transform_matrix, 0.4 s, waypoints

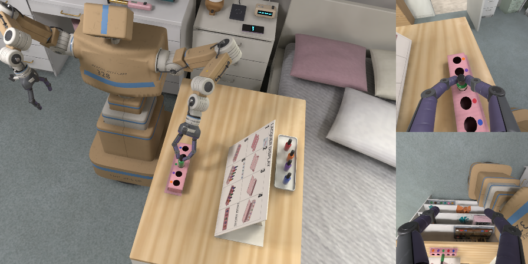R 371 -225 161, -2 26 -97, -100 -1 2, 89, tips 0 -53 146, 0 52 147. L 496 407 100, 69 -13 -71, -18 -98 0, 10, tips 0 13 145, 0 -14 146. Base. Camera 1257 553 1404, -57 -6 -82, -19 98 5
right matrix: 0.006 -1.000 -0.019 0.371 -0.966 -0.011 0.257 -0.225 -0.257 0.017 -0.966 0.161; gripper: 0.089; thumb: 0.000 -0.053 0.146; index: 0.000 0.052 0.147
left matrix: 0.697 -0.185 0.693 0.496 -0.131 -0.983 -0.130 0.407 0.705 0.000 -0.709 0.100; gripper: 0.010; thumb: 0.000 0.013 0.145; index: 0.000 -0.014 0.146
base: 0.000 0.000 0.000

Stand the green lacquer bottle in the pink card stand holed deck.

right matrix: 0.006 -1.000 -0.019 0.371 -0.966 -0.011 0.258 -0.225 -0.258 0.017 -0.966 0.161; index: 0.000 0.053 0.147
left matrix: 0.696 -0.185 0.694 0.496 -0.132 -0.983 -0.130 0.407 0.706 -0.001 -0.709 0.084; gripper: 0.000; thumb: 0.000 0.003 0.141; index: 0.000 0.004 0.138
